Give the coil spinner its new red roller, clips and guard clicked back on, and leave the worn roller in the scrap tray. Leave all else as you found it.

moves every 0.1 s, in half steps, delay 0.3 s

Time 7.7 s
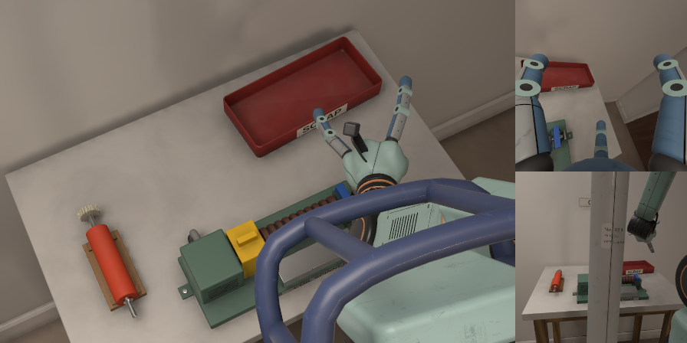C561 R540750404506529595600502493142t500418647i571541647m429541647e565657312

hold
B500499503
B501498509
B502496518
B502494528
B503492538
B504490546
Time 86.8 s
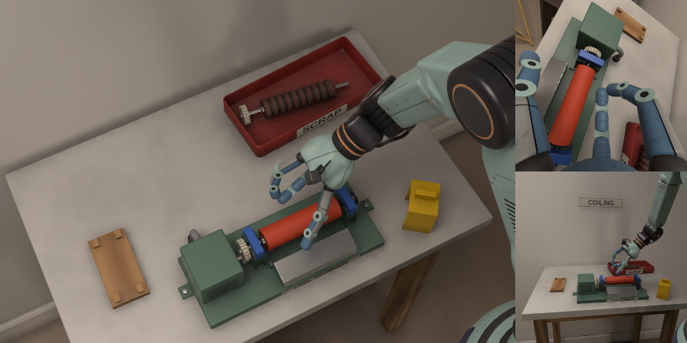C561 R511789391434571475464500593057t500411643i509510645m494504645e569670364

R602502524499524498500
R602504524499526498500
R602506524499526498500
R600508527500524500500
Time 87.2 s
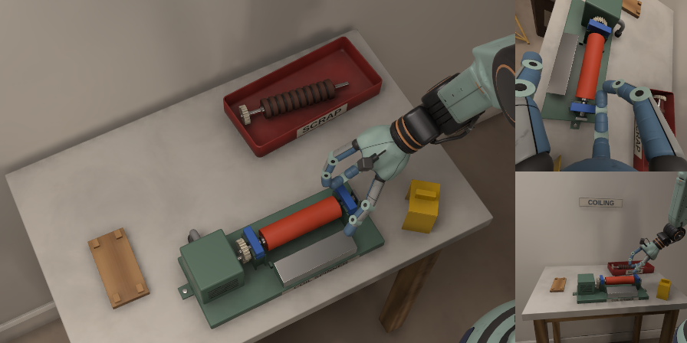C561 R530788396432571484478500598056t500412644i509506647m492505646e577667364

R600512525500524500500
R597514524502524499500
R589514522502524499500
R564522516500518500500
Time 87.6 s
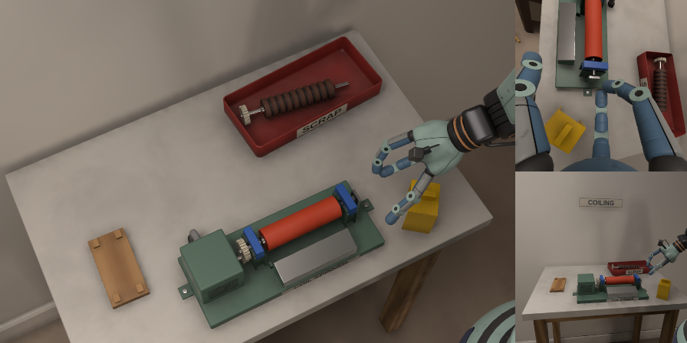C561 R555789403429571499499501600056t500412644i509506647m492505646e591667368

R536528509500510500500
R514520505
hold
hold
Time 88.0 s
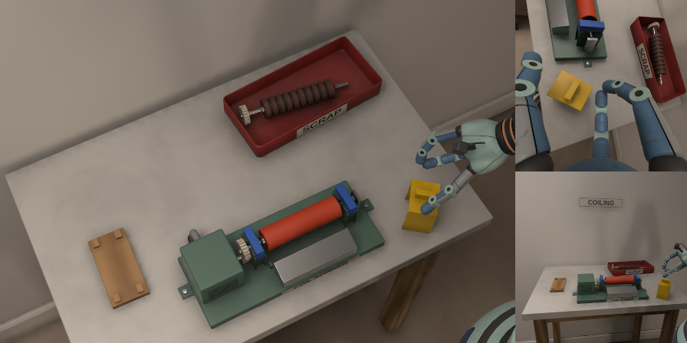C561 R571793408430570510514500599056t500412644i509506647m492505646e600670373

hold
R504518499500506500500
R506536500500510500500
R504546501500508500500
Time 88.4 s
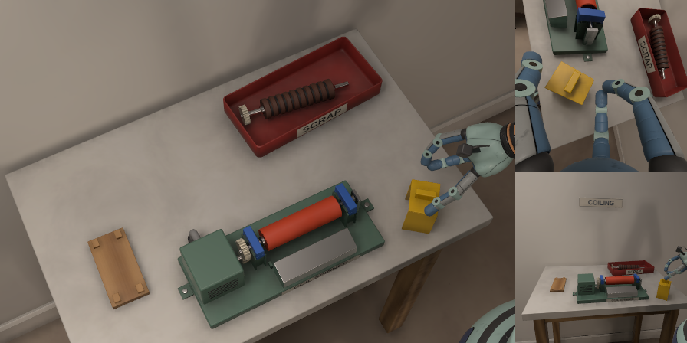C561 R572795408430571510515500599056t500412644i509506647m492505646e600670373

R500548500
R499542496
R498534492
R498518494
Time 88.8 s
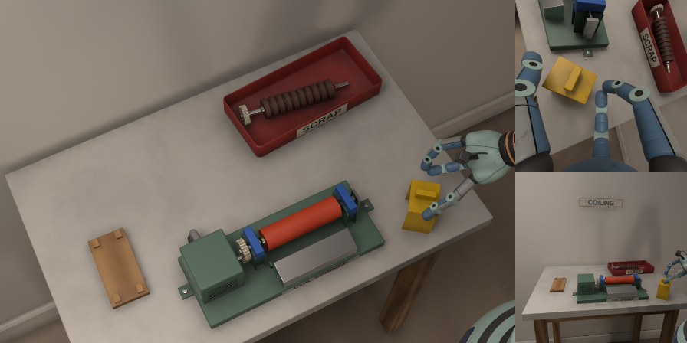C561 R573802408430570514520500598056t500412644i509506647m492505646e602676381

R499506498
hold
hold
Rt500509503i492495495m509494494
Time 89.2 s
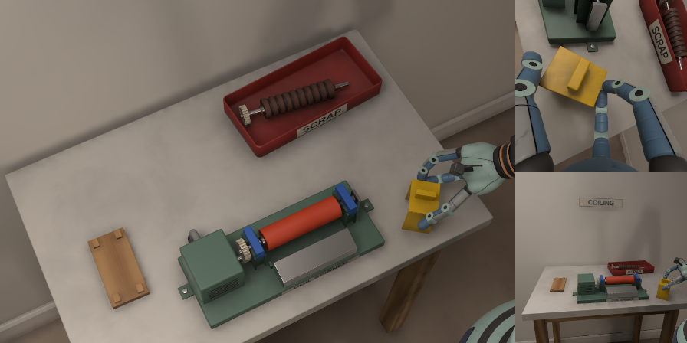C561 R573808407430570514520500598056t500412644i509506647m492505646e603680384

Rt500530506i485491488m514491488
Rt500533506i486492488m513492488
Rt500544503i487493488m513492487
Rt500553499i484487485m518487484
Rt500552496i483484484
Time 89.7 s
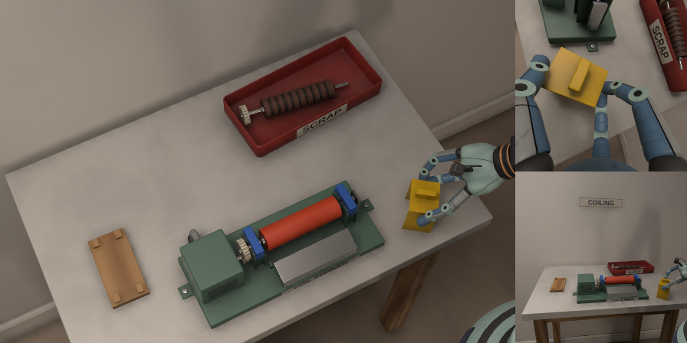C561 R573808407430571514520500598044t500426647i506506644m494506644e603680384

Rt500552493i484480484m516481485
Rt500551490m515478485
Rt500551489i485476484m514477485
Rt500551489i486475485m513476486
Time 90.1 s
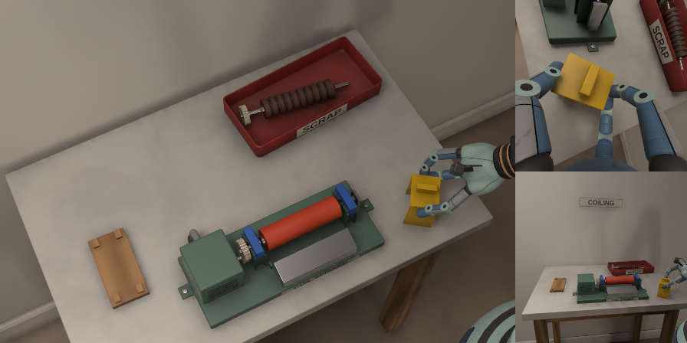C561 R573808407431571514520500598045t500439649i506514645m495514644e603679384

hold
hold
R500480500
R500454500
R500426500
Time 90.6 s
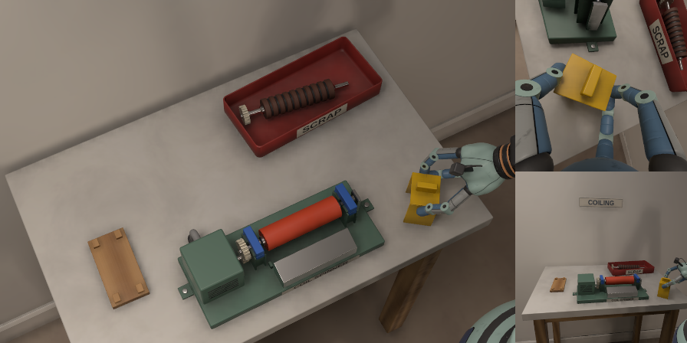C561 R573808407431571514520500598046t500441649i506516645m495517644e603680384

R498408499
R489400497500498500500
R471406493500494500500
R442432484499486498500
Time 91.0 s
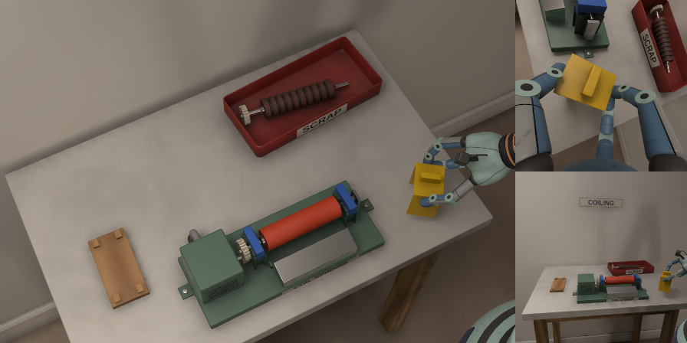C561 R573794407431571514520500598046t500441649i506516645m495517644e600669371

R415458477499478498500
R402478474500476500500
R398488474500474500500
R397492472500474500500
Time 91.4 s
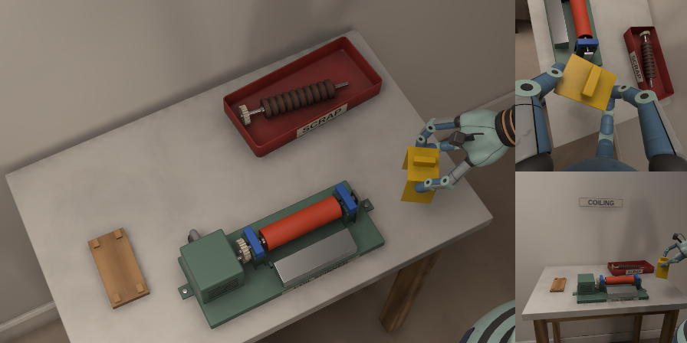C561 R561778403431572508510500599046t500441649i506516645m495517644e592660355

R395494472501474502500
R398498474501476502500
R397500472499476502500
R395502472499476502500
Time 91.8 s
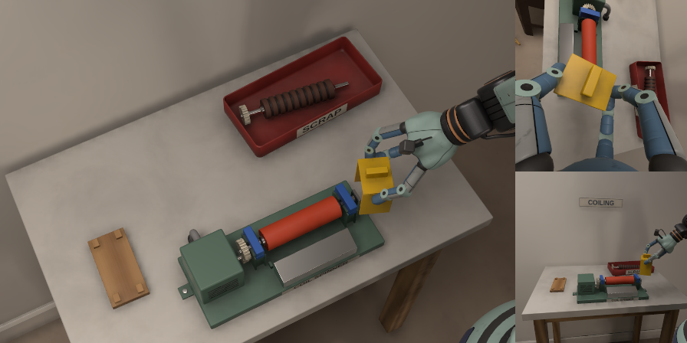C561 R539776396431572495492499600046t500441649i506516645m495517644e583659351

R395506472499478502500
R395510472499480502500
R397512472501480502500
R398512474501482502500
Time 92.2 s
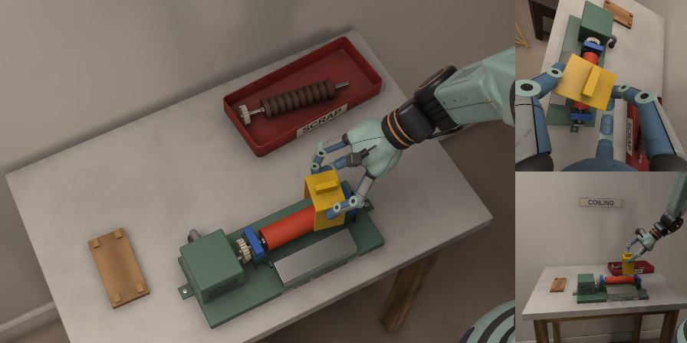C561 R519776390433572484476500597046t500441649i506516645m495517644e577661351

R404514474499484504500
R428518480499488504500
R456520489499494502500
R479514497
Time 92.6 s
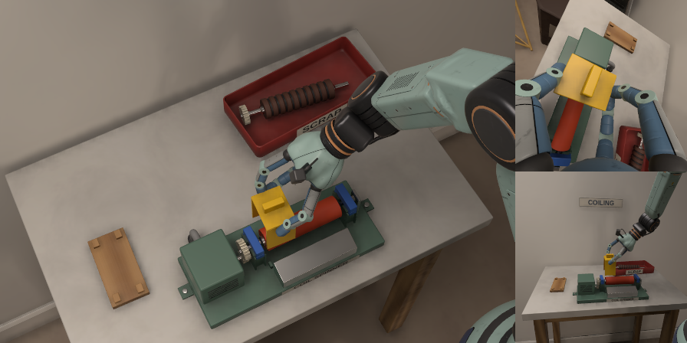C561 R495779382435571473461500592046t500441649i506516645m495517644e564666354

R494508500500498500500
hold
hold
R502514501501502502500
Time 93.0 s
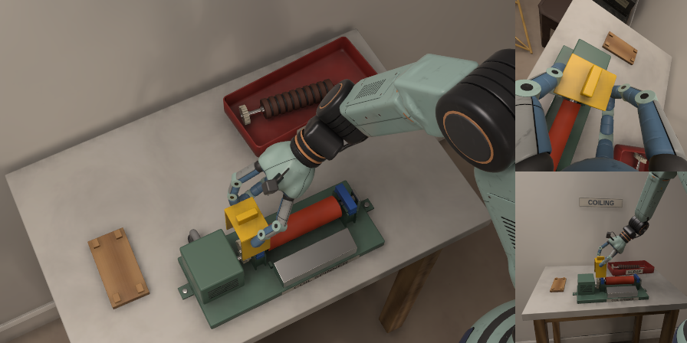C561 R489781381436570470459500591046t500441649i506516645m495517644e560669355

R502528499
R499532498
R498530499
R498528499
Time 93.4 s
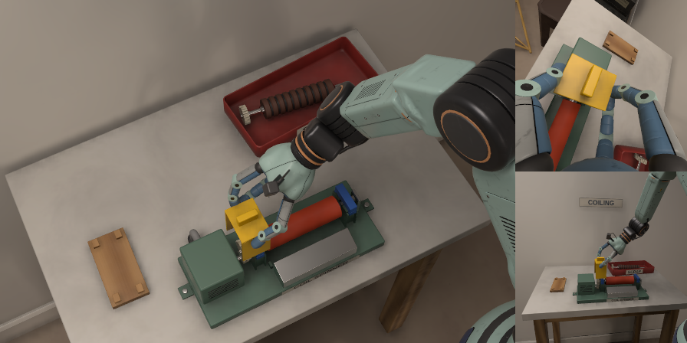C561 R489784381435570471459500591046t500441649i506516645m495517644e559671357

R498524499
R499514498
R500506500
hold
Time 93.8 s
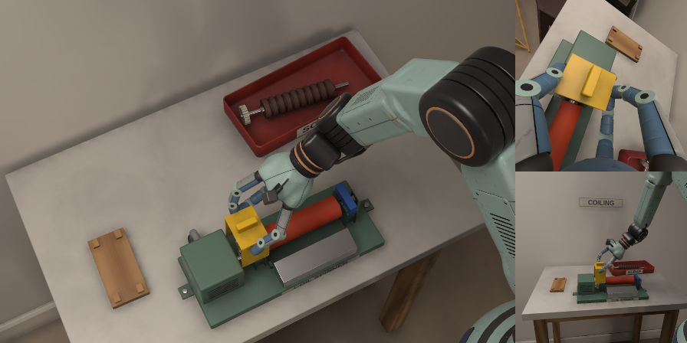C561 R489790381435570471459500591046t500441649i506516645m495517644e557673359

hold
R500518500
R500538500499500502500
R500544500
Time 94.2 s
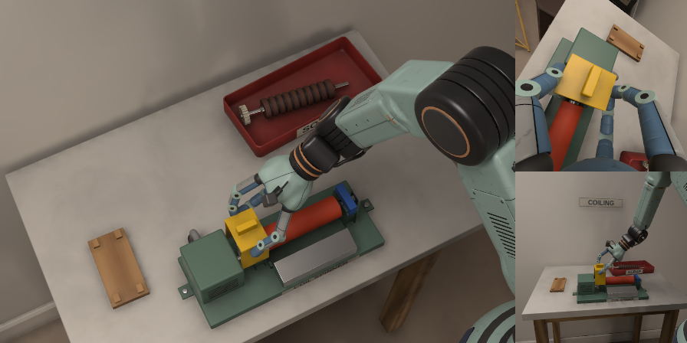C561 R489791381435570471459500591046t500441649i506516645m495517644e556674360

R500538500
R500532500
R500526500501500498500
R500514500
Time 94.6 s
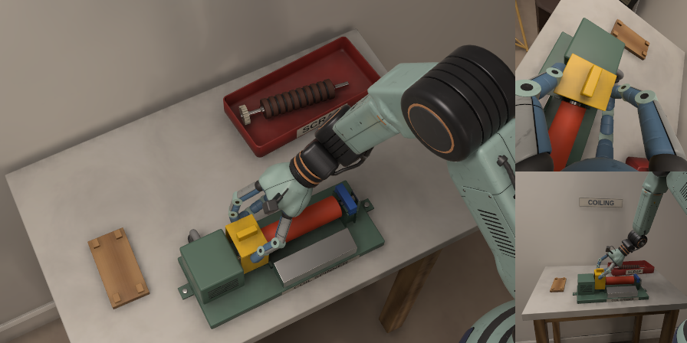C561 R489799381434569470459500591046t500441649i506516645m495517644e553680365

hold
hold
R500508500
R500514500
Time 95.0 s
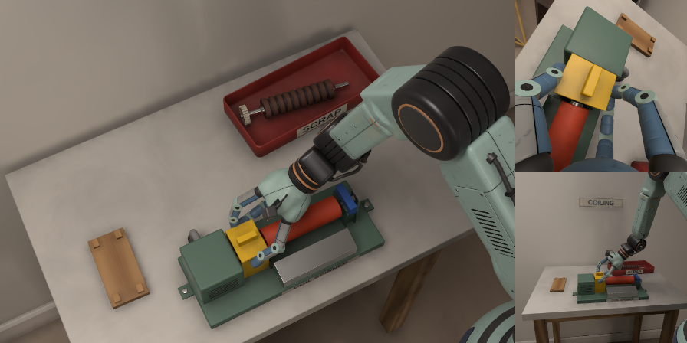C561 R489803380435570471459500591046t500441649i506516645m495517644e551682366

R500520500
R500524500
hold
hold
hold
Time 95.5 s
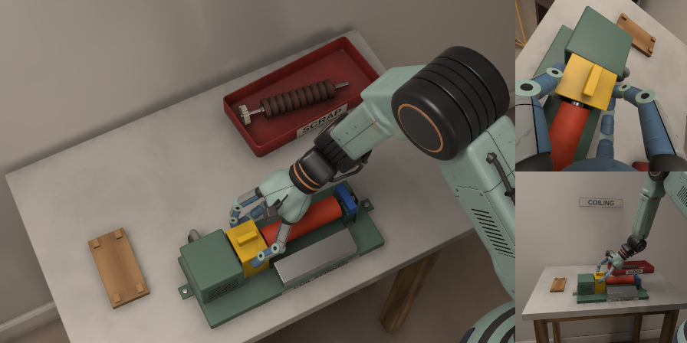C561 R489803380435569470459501591047t500442649i507517645m496517644e551683367

R498512501
R498502501
R498498501
R499494502
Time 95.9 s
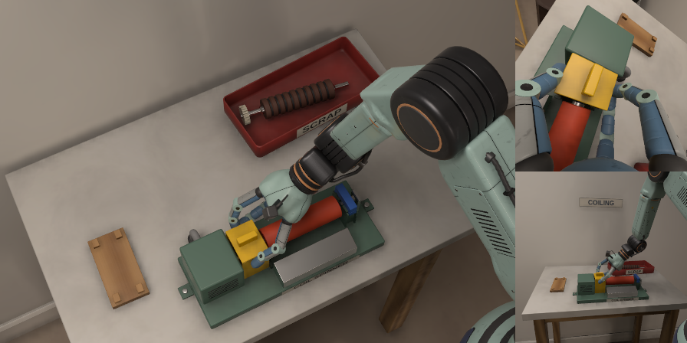C561 R489803380435569470459502591047t500442649i508517645m497517643e551683367

hold
hold
R501496502
hold
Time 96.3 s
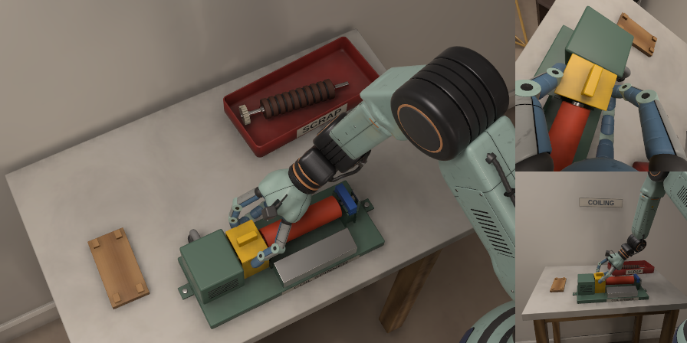C561 R489803380435570470459501591047t500442649i507517645m495517644e551682366

Rt500526499i498491496m501492497
Rt500490500i514508498m487507497
Rt500482498i513506497
Rt500478496i514505497m487506497
R500500500t500482496i520507500m480508500
Rt500489498i514501504m484501504
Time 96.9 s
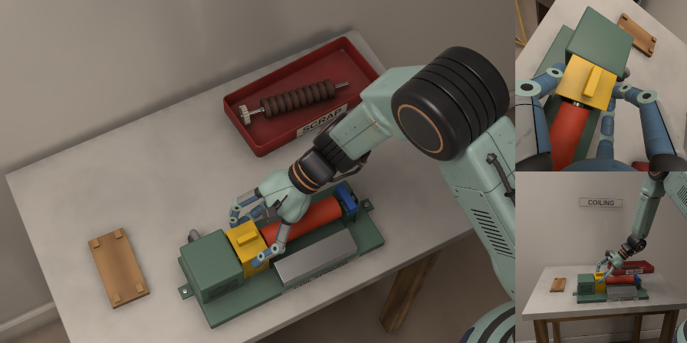C561 R489803380435570471458500591055t500438649i511520643m490520642e551681366

Rt500492499i509497505m489497505
Rt500495499i503495503m496494504
Rt500498499i500496501m499495502
Ri500497501
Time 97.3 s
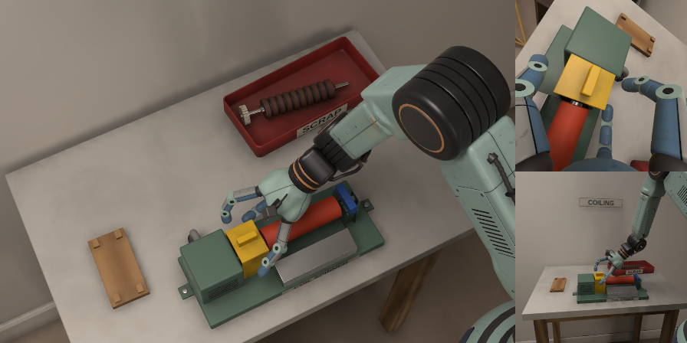C561 R489802381435570471459500591093t500416645i531525644m470526644e551681366

Rt500501500m500498500
hold
Rm500499500
hold
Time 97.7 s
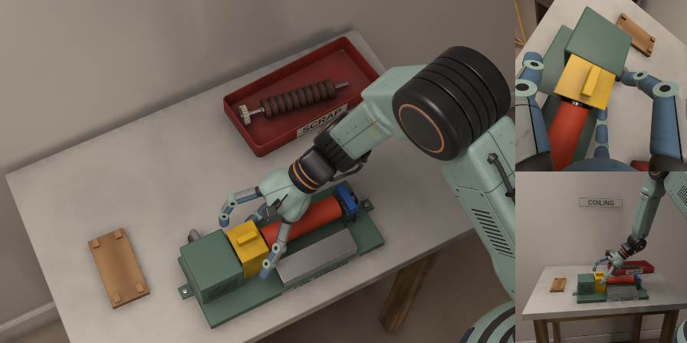C561 R489802381435570471459500591092t500413644i532519647m467520646e551681366

R499502504
R496500507
R498478507
R499452502
R502424499
R506406498
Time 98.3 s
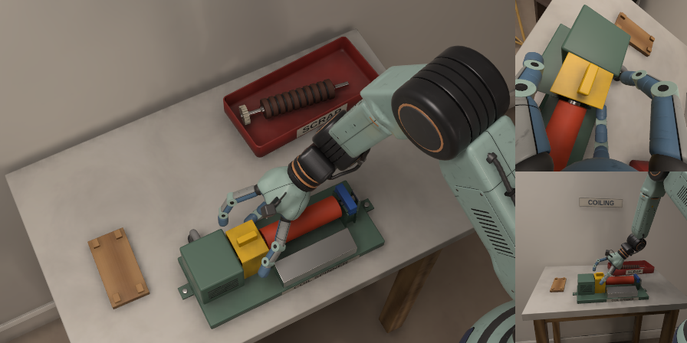C561 R488802382435570471459500591092t500413644i532519647m467519646e551682366

R526406497
R550420495
R575448494
R587472493
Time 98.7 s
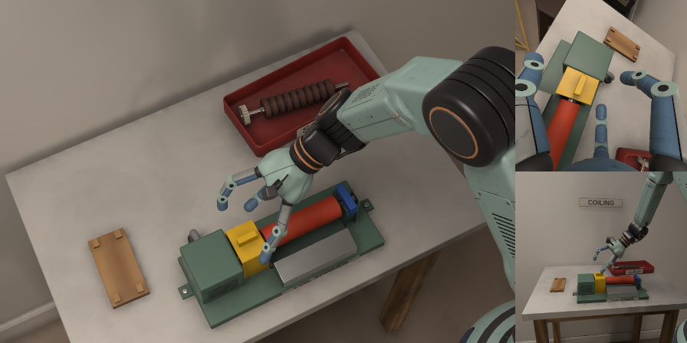C561 R491782381435570471459499591092t500413644i532519647m467519646e561669356

R577486492
R554492494
R528496497
hold
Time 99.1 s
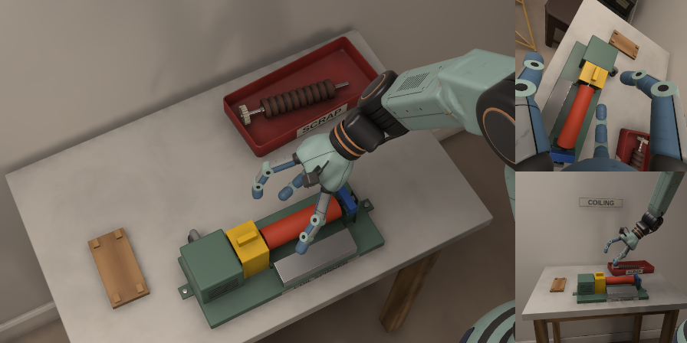C561 R507774380435570471459499591092t500413644i532519647m467519646e571662350

hold
hold
hold
hold
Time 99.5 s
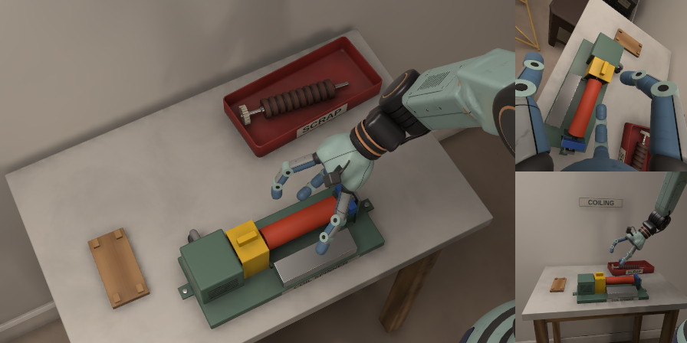C561 R511774380435570471459500591092t500413644i532519647m467519646e572661349

hold
hold
hold
hold
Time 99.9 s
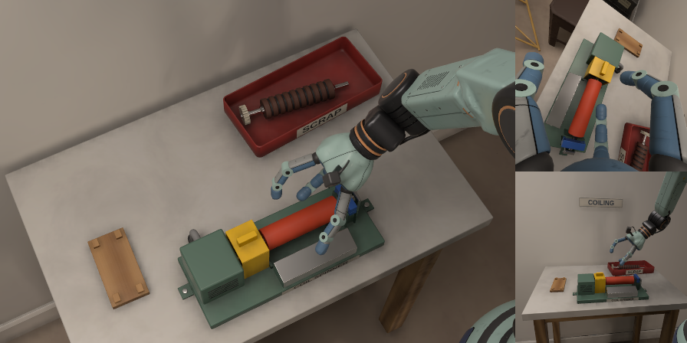C561 R511774380435570471459500591092t500413644i532519647m467519646e572661349

hold
hold
hold
hold
